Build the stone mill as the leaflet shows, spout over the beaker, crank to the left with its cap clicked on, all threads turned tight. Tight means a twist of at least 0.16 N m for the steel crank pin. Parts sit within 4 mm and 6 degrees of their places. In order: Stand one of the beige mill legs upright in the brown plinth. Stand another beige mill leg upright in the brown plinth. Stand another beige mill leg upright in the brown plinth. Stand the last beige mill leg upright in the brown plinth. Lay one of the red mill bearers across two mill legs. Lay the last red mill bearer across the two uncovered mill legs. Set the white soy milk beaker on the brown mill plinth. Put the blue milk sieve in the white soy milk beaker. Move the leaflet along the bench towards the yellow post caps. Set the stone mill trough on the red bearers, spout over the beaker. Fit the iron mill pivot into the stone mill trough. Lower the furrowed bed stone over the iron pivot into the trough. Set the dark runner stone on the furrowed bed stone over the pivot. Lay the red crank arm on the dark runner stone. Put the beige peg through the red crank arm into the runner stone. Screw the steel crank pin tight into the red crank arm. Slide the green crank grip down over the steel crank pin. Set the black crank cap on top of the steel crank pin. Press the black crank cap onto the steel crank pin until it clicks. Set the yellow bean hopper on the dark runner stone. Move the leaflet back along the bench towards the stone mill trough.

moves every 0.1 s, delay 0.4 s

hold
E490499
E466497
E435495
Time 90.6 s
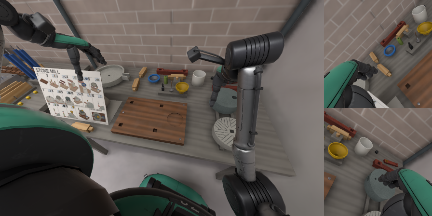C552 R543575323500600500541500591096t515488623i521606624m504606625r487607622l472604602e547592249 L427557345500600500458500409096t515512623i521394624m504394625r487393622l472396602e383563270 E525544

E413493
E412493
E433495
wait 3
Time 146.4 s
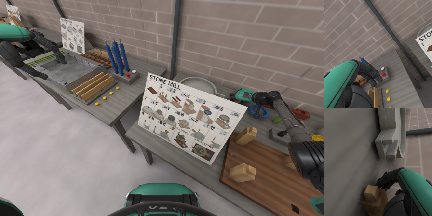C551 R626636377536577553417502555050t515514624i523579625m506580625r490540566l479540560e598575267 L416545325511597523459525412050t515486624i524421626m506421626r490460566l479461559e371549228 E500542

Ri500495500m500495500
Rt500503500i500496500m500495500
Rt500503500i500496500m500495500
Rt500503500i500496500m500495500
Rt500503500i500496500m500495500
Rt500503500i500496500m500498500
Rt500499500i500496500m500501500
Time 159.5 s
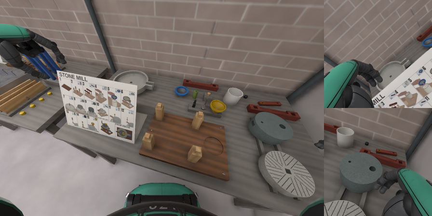C551 R643602280473595515540497592054t515512624i524581625m506581626r490540566l478539559e592587193 L416545325511597523459525412050t515486624i524421626m506421626r490460566l479461559e371549228 E500542

R516507553494498483500
R516510553494498483500
R516512553494498483500
R516513553494498483500
R516516550494497483500
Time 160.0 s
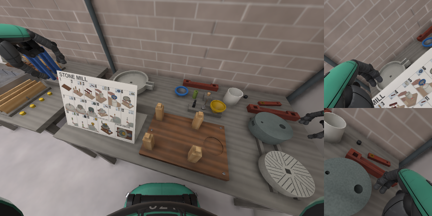C551 R652605306501600502534498594054t515512624i524581625m506581626r490540566l478539559e609579208 L416545325511597523459525412050t515486624i524421626m506421626r490460566l479461559e371549228 E500542

R516519547494498483500e501492550
R515522543494498484500e489507551
R512524542495498485500
R510524535496498487500
R506521527497498489500
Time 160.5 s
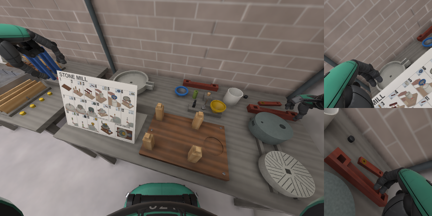C551 R661611332530595491529500596054t515512624i524581625m506581626r490540566l478539559e619567229 L416545325511597523459525412050t515486624i524421626m506421626r490460566l479461559e371549228 E500542

R503514516498498493500
hold
hold
hold
hold
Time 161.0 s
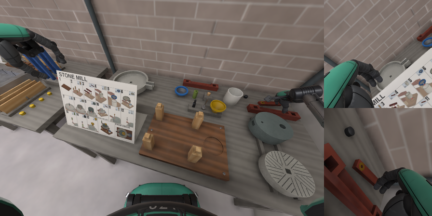C551 R668621349550585485527502596054t515512624i524581625m506581626r490540566l478539559e612571252 L416545324511597523459525412050t515486624i524421626m506421626r490460566l479461559e371549228 E500542

R500511500
R501521500500500499500
R500528500
R501525500
R500522500
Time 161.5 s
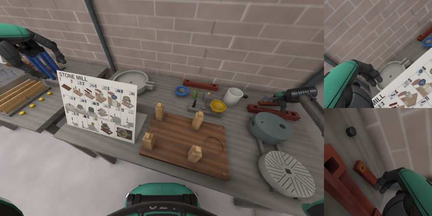C551 R668622350551585485526501597054t515512624i524581625m506581626r490540566l478539559e610571254 L416545325511597523459525412050t515486624i524421626m506421626r490460566l479461559e371549228 E500542

R500516500
R500510500
hold
hold
Ri500501500
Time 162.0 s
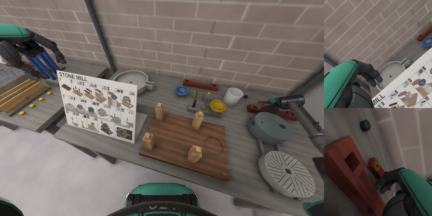C551 R668634350552584485526501597054t515512624i524581625m506581626r490540566l478539559e607574257 L416545325511597523459525412050t515486624i524421626m506421626r490460566l479461559e371549228 E500542

hold
Rt500505500i500495500m500494499
hold
Rt500505500
Rt500504500i500495500m500495500
Rt500504500i500495500
Rt500504500i500495500m500501500
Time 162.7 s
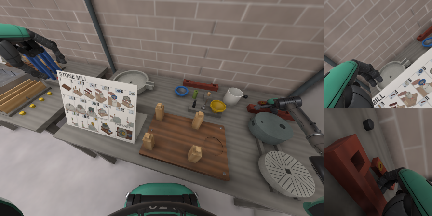C551 R668636350552584485526501597050t515514624i524579625m506579625r490540566l478539559e606575258 L416545325511597523459525412050t515486624i524421626m506421626r490460566l479461559e371549228 E500542

Rt500499500i500495500
Rt501515497i499493499m500492498r500500499l501500499
Rt503531491i499485496m499484495r500500497l501500497
Rt504544483i498479493m499478492
R499494500500500501500t504542484i498479494m499480493r500500497
R499483500500499501500t503535488i498481495m499482494r500500497l501500498
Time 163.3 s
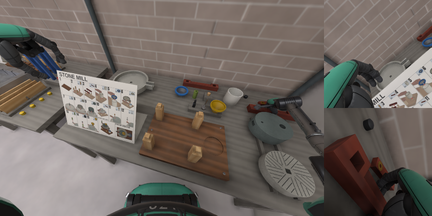C551 R668636350552584485526501597042t515518625i524575626m506575625r490540566l478539559e606575258 L416545325511597523459525412050t515486624i524421626m506421626r490460566l479461559e371549228 E500542

R495472503501495500500t503532490i499483496m499484495l501500498
R488467506500488500500t503536487i499481495m500482494r500500497l500500498
R481467509500483500500t504540484i498479494m500480493r499500497l500500498
R478468509500480500500t504542483i498478494m499479493l500500498
R475471509500479500500r500501498l500501498
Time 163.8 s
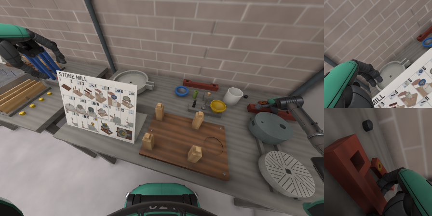C551 R668635350551585485526501597038t515521624i523573625m506573625r491540562l479539557e607574257 L416545324511597523459525412050t515486624i524421626m506421626r490460566l479461559e371549228 E500542

R473473508500479500500m499479492r500501498
R471474507500479500500l500501499
R469476506500479500500
R468477505500479501500r500501499l500501499
R467479504500479501500
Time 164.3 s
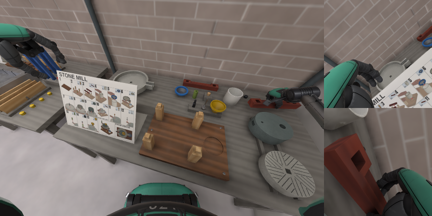C551 R659619354554584500498501600038t516521624i524573625m506573625r490540558l479540553e613570249 L416545325511597523459525412050t515486624i524421626m506421626r490460566l479461559e371549228 E500542

R467480503500479500500
R466482502500479500500r499502499l500501499
R465484501500479501500
R465485500500479501500
R465486499500479500500
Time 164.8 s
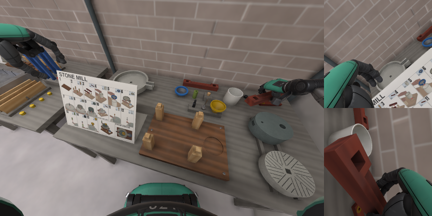C551 R643608358550585519462502593038t516521624i524573625m507573625r490541556l478541551e617565245 L416545325511597523459525412050t515486624i524421626m506421626r490460566l479461559e371549228 E500542

R464487499500479500500
R464488498500479501500
R464489498500479501500
R464490497500479500500
R463491497500479500500
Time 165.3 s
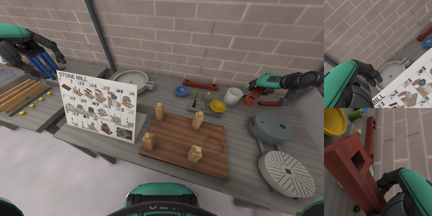C551 R625601359540585535431502573038t516521624i524573625m507573625r490543556l478542551e619563243 L416545325511597523459525412050t515486624i524421626m506421626r490460566l479461559e371549228 E500542

R464491496500479500500
R464492496500479501500
R464493495499479501500
R463494495499479500500
R463494494500479500500
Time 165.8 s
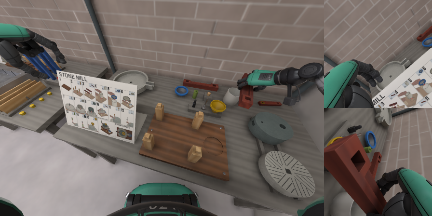C551 R606596358524585547410502543038t516521624i524573625m507573625r490543556l478542551e618564245 L416545325511597523459525412050t515486624i524421626m506421626r490460566l479461559e371549228 E500542

R463495494500479500500
R464496493500480501500
R464496493500480500500
R464497492500479500500
R464497492499479500500
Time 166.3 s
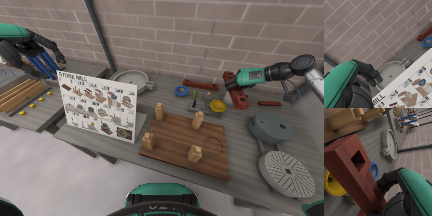C551 R589593356507585552401502511038t516521624i524573625m507573625r490543556l478542551e614566251 L416545325511597523459525412050t515486624i524421626m506421626r490460566l479461559e371549228 E500542

R464498491499479501500e488501518
R464498491500479500500
R464499490500479500500
R464499489500479500500
R465500489500480500500
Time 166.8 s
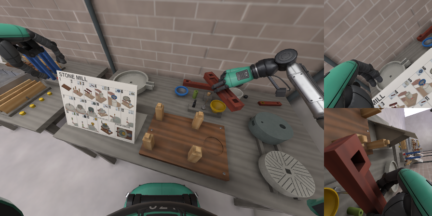C551 R568591352486585550404501471038t516521624i524573625m507573625r490543556l478542551e609569259 L416545325511597523459525412050t515486624i524421626m506421626r490460566l479461559e371549228 E500542

R465500488500480500500
R465501487499479500500
R465502486499479500500
R466503485500479500500
R467503484500479500500
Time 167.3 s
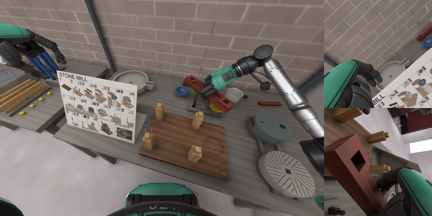C551 R551591348470585543419501442038t516521624i524573625m507573625r490543556l478542551e602570268 L416545325511597523459525412050t515486624i524421626m506421626r490460566l479461559e371549228 E500542

R469503483500480501500e486498513
R471504481500481500500e491494511
R475504482500483500500e493493510
R479504484500485500500e494492509
R487503489500490500500e497494506
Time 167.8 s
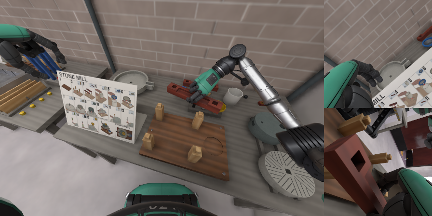C551 R532593339456586528448501415038t516521624i524573625m507573625r490543556l478542551e592571276 L416545325511597523459525412050t515486624i524421626m506421626r490460566l479461559e371549228 E500542

R494501495500495500500e499496503
hold
hold
hold
R500500500
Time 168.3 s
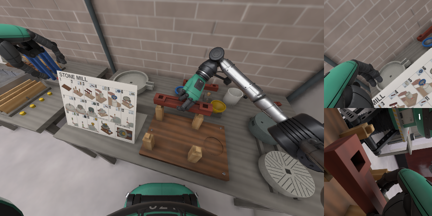C551 R520595331450586515472501404038t516521624i524573625m507573625r490543556l478542551e589569280 L416545325511597523459525412050t515486624i524421626m506421626r490460566l479461559e371549228 E500542

R500502499500500501500
R499504499
R499505499500500502500
R499505500
R500505500
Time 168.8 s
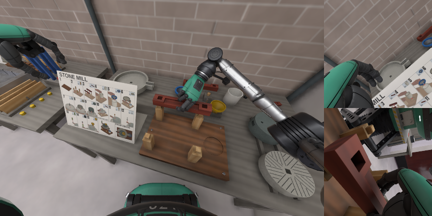C551 R520595331450585514475501403038t516521624i524573625m507573625r490543556l478542551e589568281 L416545325511597523459525412050t515486624i524421626m506421626r490460566l479461559e371549228 E500542

R500505500
R500505499
R500505499
R500505500
R500505500
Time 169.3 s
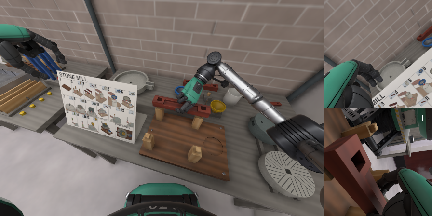C551 R519598331448584513475500403038t516521624i524573625m507573625r490543556l478542551e589570280 L416545325511597523459525412050t515486624i524421626m506421626r490460566l479461559e371549228 E500542

R500505500
R500506499
R500506499
hold
R501501500
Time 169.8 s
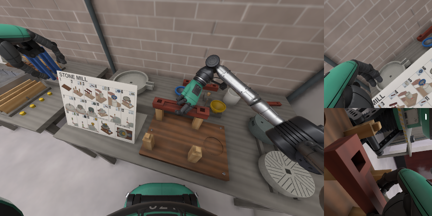C551 R519601331448584513475500403038t516521624i524573625m507573625r490543556l478542551e588571279 L416545325511597523459525412050t515486624i524421626m506421626r490460566l479461559e371549228 E500542

hold
hold
R500499500
hold
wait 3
R500500500t501524493i498487497m500488496
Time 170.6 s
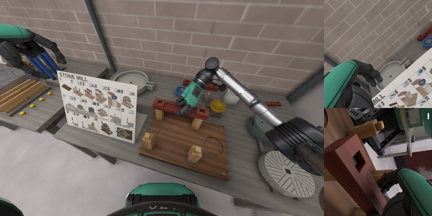C551 R519603330448584513475500403037t515521624i524573625m506573625r490543556l478542551e588571279 L416545325511597523459525412050t515486624i524421626m506421626r490460566l479461559e371549228 E500542

Rt500502500i500499500m500499500
R500501500t500499500i500501500m500501500
Rt500499500i500502500m500502500
Rt500499500i500502500m500502500
Rt500498500i500502500m500502500
Rt500492500i500507500m500507500r500499502l500499501
Rt500492500i500508500m500508500r500498506l501498505
Rt500495500i500506500m500505500r500499505l500498504
Ri500501500r501497505l501498506
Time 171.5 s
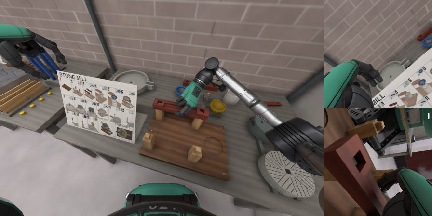C551 R519604331448584513475500403043t515518624i524576625m507576625r490543556l478542551e588571279 L416545325511597523459525412050t515486624i524421626m506421626r490460566l479461559e371549228 E500542

Rr501498504
R500499500l501499504
Rr500500502
R500498500r499500502
R500494500r499501501
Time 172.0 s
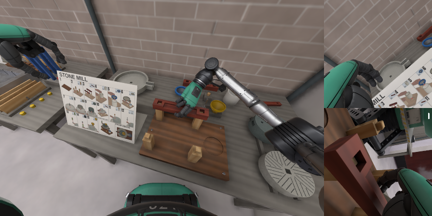C551 R519604331448584513475500403058t515511624i524583625m507583625r490541561l478540555e588571279 L416545325511597523459525412050t515486624i524421626m506421626r490460566l479461559e371549228 E500542

R500485500r500501501
R501474497r500501501
R501463492
R500458484
R500457474e515490495
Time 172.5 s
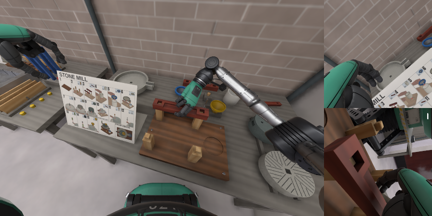C551 R519603331448584513475500403057t515511624i524582625m507583625r490539565l479539559e588571279 L416545325511597523459525412050t515486624i524421626m506421626r490460566l479461559e371549228 E500542

R500460468e522485493
R501463467e522483493
R500468470e517487494
R500472475
R500480483
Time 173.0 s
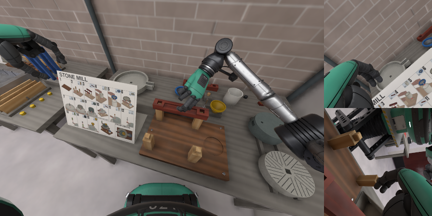C551 R519583323448584514474501403057t515511624i524582625m507583625r490540566l479539559e592568279 L416545325511597523459525412050t515486624i524421626m506421626r490460566l479461559e371549228 E500542

R500490492
hold
hold
hold
B499499504
